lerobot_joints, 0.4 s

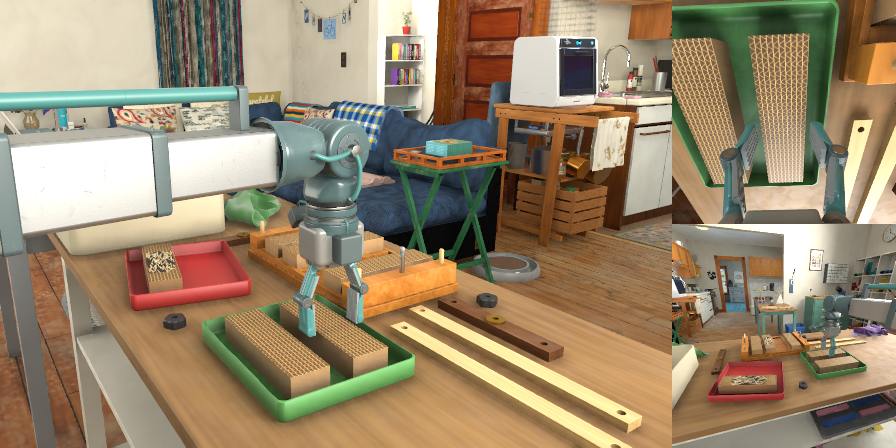R joints -8 89 111 111 0 -89 -81, 725 99 846, 0 0 -100, 100 -2 0, 62. Torso joints 591. Camera 332 -503 1179, 53 80 -27, 83 -55 0
{"j1.pos": -8.3, "j2.pos": 89.4, "j3.pos": 111.1, "j4.pos": 111.1, "j5.pos": 0.0, "j6.pos": -89.4, "j7.pos": -80.7, "grip.pos": 64, "t1.pos": 590.7}

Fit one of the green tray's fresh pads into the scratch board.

{"j1.pos": -8.7, "j2.pos": 88.6, "j3.pos": 111.4, "j4.pos": 111.4, "j5.pos": 0.1, "j6.pos": -88.6, "j7.pos": -80.3, "grip.pos": 64, "t1.pos": 590.7}
